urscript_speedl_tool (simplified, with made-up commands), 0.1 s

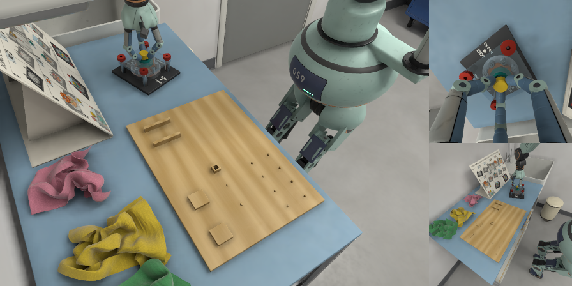R -172 532 765, 0 100 0, -98 0 22, 21, tips 0 -18 145, 16 9 146, -16 10 146. Base. Camera 606, 4 77 64, 100 -6 0

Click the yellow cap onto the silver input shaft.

speedl(in_tool([0.000, -0.001, 0.016, 0.00, 0.00, 0.00]), a=5)
rq_move(245)
set_thumb([0.000, 0.000, 0.000])
set_index([0.032, 0.013, 0.021])
set_middle([-0.027, 0.010, 0.019])
set_base([0.000, 0.000, 0.00])
